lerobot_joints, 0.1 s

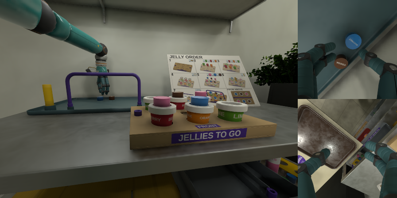R joints 153 80 -96 110 125 -97 -31, 420 -207 241, 0 0 -100, -1 100 0, 67, tips 0 -43 145, 12 42 146, -12 42 147. L joints 107 101 -96 52 -73 81 61, 448 717 61, 2 11 -99, 4 99 11, 44, tips 0 31 145, 12 -30 147, -12 -30 147. Torso joints 389. Base. Head 43 9. Camera 164 63 122, 72 67 -16, 68 -73 0
{"right_j1.pos": 153.1, "right_j2.pos": 80.4, "right_j3.pos": -96.0, "right_j4.pos": 109.9, "right_j5.pos": 124.9, "right_j6.pos": -96.8, "right_j7.pos": -30.5, "right_grip.pos": 53, "right_thumb_x.pos": 0.0, "right_thumb_y.pos": -42.5, "right_thumb_z.pos": 145.4, "right_index_x.pos": 11.5, "right_index_y.pos": 41.7, "right_index_z.pos": 146.4, "right_middle_x.pos": -11.5, "right_middle_y.pos": 42.1, "right_middle_z.pos": 146.6, "left_j1.pos": 106.7, "left_j2.pos": 100.6, "left_j3.pos": -96.3, "left_j4.pos": 52.0, "left_j5.pos": -72.7, "left_j6.pos": 81.2, "left_j7.pos": 61.2, "left_grip.pos": 35, "left_thumb_x.pos": 0.0, "left_thumb_y.pos": 30.9, "left_thumb_z.pos": 145.2, "left_index_x.pos": 11.5, "left_index_y.pos": -30.2, "left_index_z.pos": 146.7, "left_middle_x.pos": -11.5, "left_middle_y.pos": -29.8, "left_middle_z.pos": 146.9, "t1.pos": 389.0, "forward.pos": 0.0, "left.pos": 0.0, "turn_left.pos": 0.0, "pan.pos": 43.0, "tilt.pos": 9.4}

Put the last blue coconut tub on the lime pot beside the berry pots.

{"right_j1.pos": 153.1, "right_j2.pos": 80.4, "right_j3.pos": -96.0, "right_j4.pos": 109.9, "right_j5.pos": 124.9, "right_j6.pos": -96.8, "right_j7.pos": -30.5, "right_grip.pos": 54, "right_thumb_x.pos": 0.0, "right_thumb_y.pos": -42.8, "right_thumb_z.pos": 145.4, "right_index_x.pos": 11.5, "right_index_y.pos": 42.1, "right_index_z.pos": 146.4, "right_middle_x.pos": -11.5, "right_middle_y.pos": 42.6, "right_middle_z.pos": 146.5, "left_j1.pos": 104.9, "left_j2.pos": 97.5, "left_j3.pos": -96.0, "left_j4.pos": 42.0, "left_j5.pos": -68.1, "left_j6.pos": 84.9, "left_j7.pos": 62.5, "left_grip.pos": 35, "left_thumb_x.pos": 0.0, "left_thumb_y.pos": 31.2, "left_thumb_z.pos": 145.2, "left_index_x.pos": 11.5, "left_index_y.pos": -30.5, "left_index_z.pos": 146.3, "left_middle_x.pos": -11.5, "left_middle_y.pos": -29.9, "left_middle_z.pos": 146.9, "t1.pos": 389.0, "forward.pos": 0.0, "left.pos": 0.0, "turn_left.pos": 0.0, "pan.pos": 43.0, "tilt.pos": 9.4}
